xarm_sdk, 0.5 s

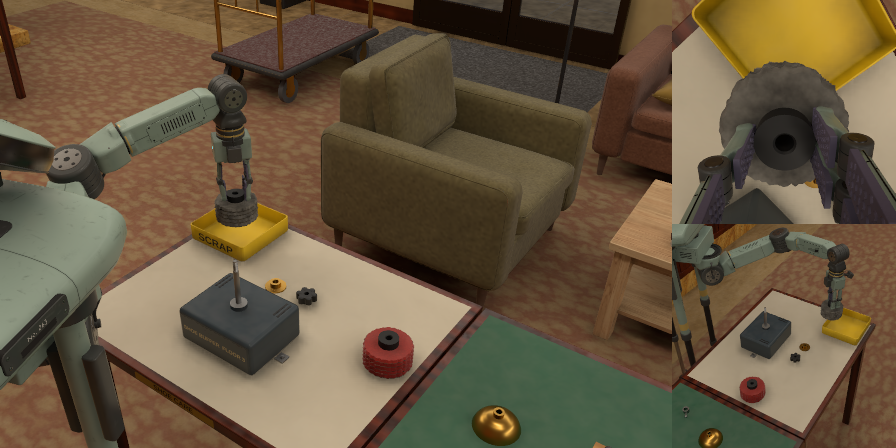R 813 -57 179, -1 0 -100, 55 -84 0, 40. Base. Camera -506 -698 1047, 80 24 -55, 29 -96 1
arm.set_servo_cartesian([813.2, -57.0, 179.0, -179.7, 0.4, 33.0])
arm.set_gripper_position(284)
base.move(0.0, 0.0, 0.0)

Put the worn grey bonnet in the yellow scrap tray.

arm.set_servo_cartesian([882.8, -27.8, 135.4, -180.1, -0.1, 32.9])
arm.set_gripper_position(218)
base.move(-0.2, 0.0, 0.0)
